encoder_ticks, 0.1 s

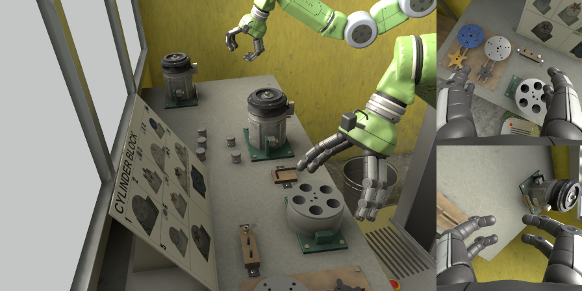R joints 28 -13 59 78 137 117 154, 514 -448 201, 38 -28 -88, 64 -61 47, 40, tips 18 -28 131, 18 28 131, -18 28 131, -18 -28 131. L joints 10 -6 43 89 143 113 -125, 591 288 200, 54 9 -84, 21 -98 3, 126, tips 18 74 147, 18 -74 147, -18 -74 147, -18 74 147. Torso joints 776. Base. Camera 899 689 637, -19 -80 -57, -96 29 -8
2367,1897,2715,2934,3605,3377,3802,40,18,-28,131,18,28,131,-18,28,131,-18,-28,131,2165,1980,2533,3063,3676,3338,629,126,18,74,147,18,-74,147,-18,-74,147,-18,74,147,776,0,0,2048

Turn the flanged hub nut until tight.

2420,1911,2672,2956,3686,3295,3802,40,18,-28,131,18,28,131,-18,28,131,-18,-28,131,2165,1981,2533,3062,3676,3337,630,126,18,74,147,18,-74,147,-18,-74,147,-18,74,147,776,0,0,2048
